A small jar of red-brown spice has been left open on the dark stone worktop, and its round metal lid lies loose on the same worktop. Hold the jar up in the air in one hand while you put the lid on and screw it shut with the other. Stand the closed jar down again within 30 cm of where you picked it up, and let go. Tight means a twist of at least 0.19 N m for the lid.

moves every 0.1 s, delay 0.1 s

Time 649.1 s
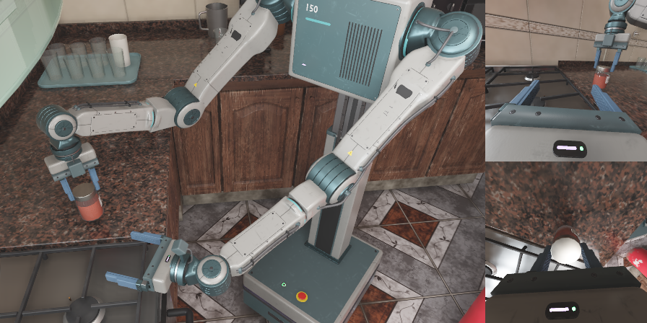C540 R395680436505600496581498559057e457651497 L432678382403500525525501597104e555656423

R485495580503496503500
R489496573503495503500
R493500561503495502500
R496507544502496502500
R498512528502497501500
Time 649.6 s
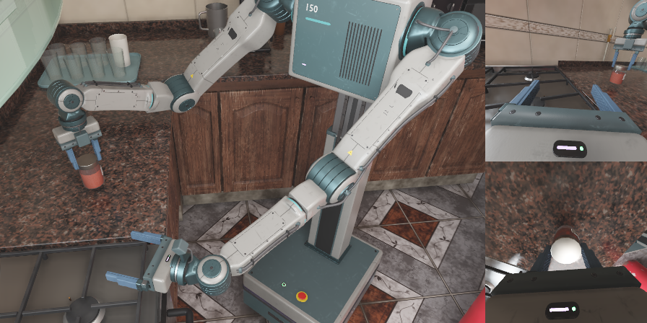C540 R389680466501600499578500563057e452655524 L432677382403500525525501597104e556656423

R500513515
R501510507
hold
hold
hold
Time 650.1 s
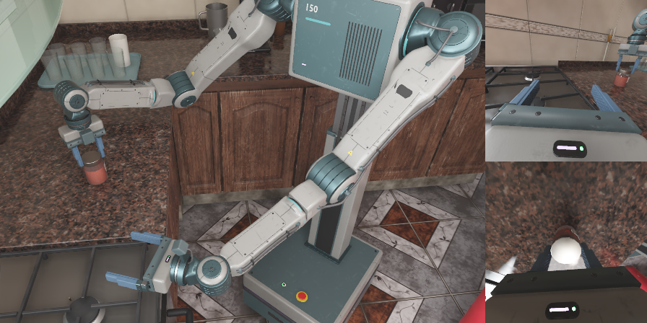C540 R388685473501600501576499565057e452656531 L432678382403500525525501597104e555656423

hold
hold
R501499500
hold
R501500500
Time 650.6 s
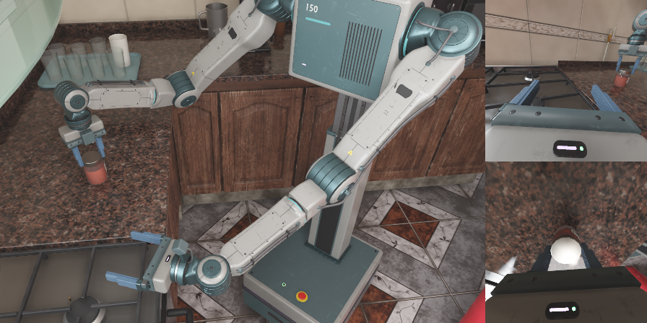C540 R388685473501600501576499565057e452656531 L432677382403500525525501597104e555656423

R501501500500500500535
hold
hold
hold
hold
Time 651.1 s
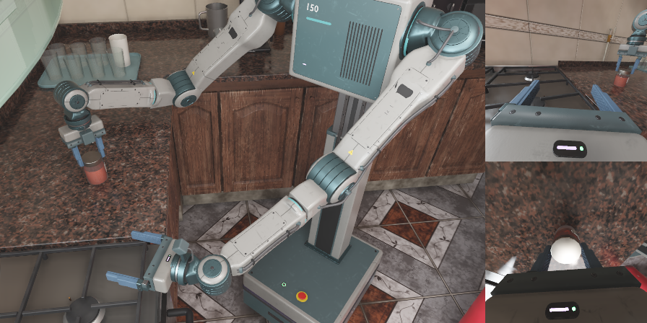C540 R388686473501600501576499565074e452656531 L432677382403500525525501597104e555656423

R502498500
R502494500499500501500
R501477500498500503500
R500457500497500506500
R499442500496500510500
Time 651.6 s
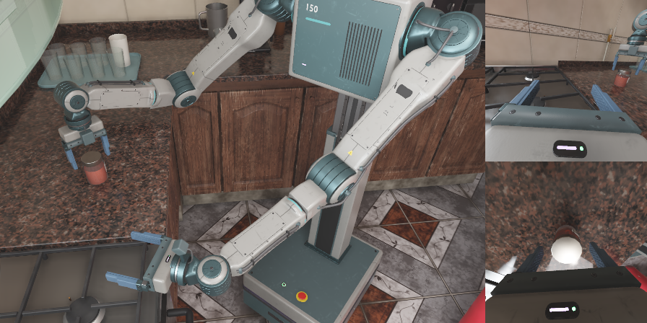C540 R388685473500600500576500565092e452656532 L432677382403500525525501597104e555656423

R499440499495500513500
R500455500496500511500
R501474500
hold
hold
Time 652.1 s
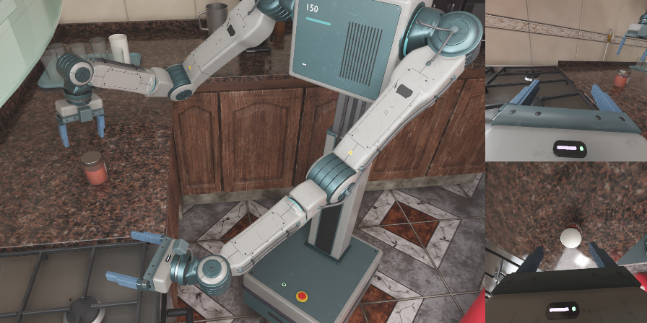C540 R387666473486599495575514565092e449652536 L432677382403500525525501597104e555656423

hold
hold
hold
hold
hold
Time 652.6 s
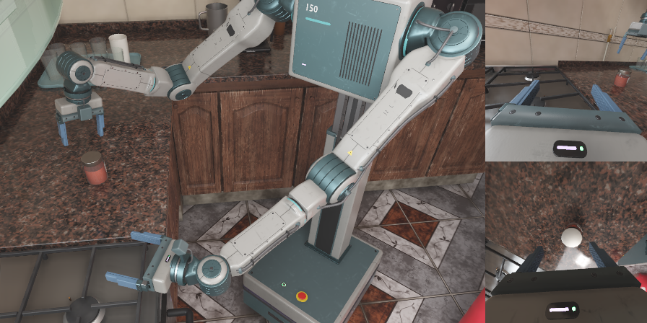C540 R386665473486599494575514565092e448652536 L432677382403500525525501597104e555656423

hold
hold
hold
hold
hold
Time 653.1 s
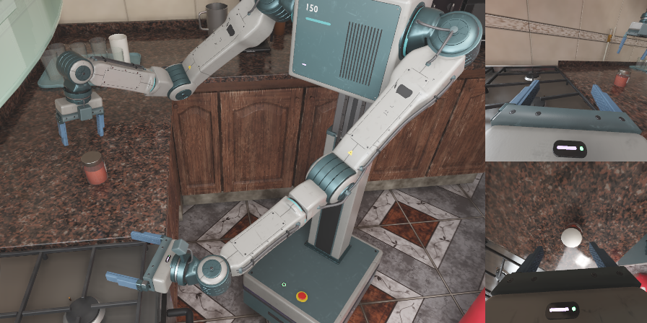C540 R386665473486599495575514565092e448652536 L432677382403500525525501597104e555656423

hold
hold
hold
hold
hold
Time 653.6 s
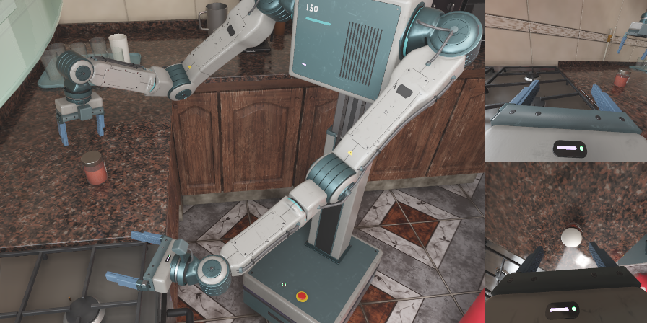C540 R387665473486599495575514565092e448652536 L432677382403500525525501597104e556656423

done
